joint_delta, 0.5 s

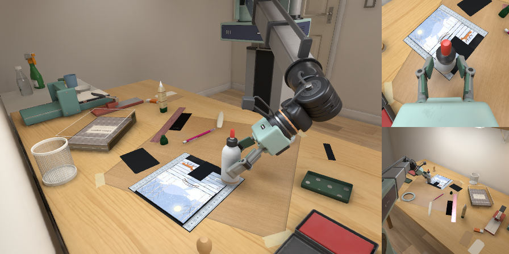R joints -46 75 225 226 -51 -77 -81, 795 518 56, 58 -49 -65, -65 -76 0, 54. Torso joints 702. Camera 1151 822 382, -56 -70 -44, -76 64 -5

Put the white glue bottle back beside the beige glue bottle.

R500500500500500500500478
